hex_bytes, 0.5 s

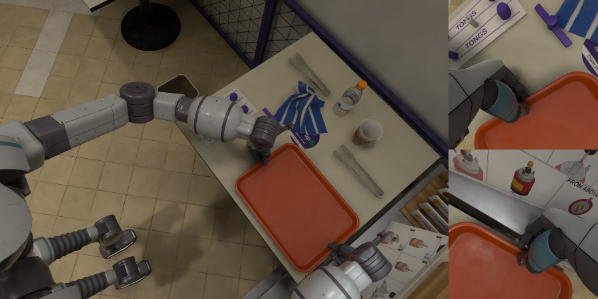R 438 1109 15, -34 82 46, 48 57 -67, 4, tips 21 50 152, 34 75 153, 9 73 152. L 198 1106 346, 34 81 -48, 47 -59 -66, 4, tips 22 -51 152, 33 -76 154, 8 -74 153. Base. Camera 1884, 3 94 33, 100 -3 0

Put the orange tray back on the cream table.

7FD7B27278008008008957FD6B88198018F781880C97E80D7FB8507248008008008B57FD95C81280D71B80F80E68B80A800800800
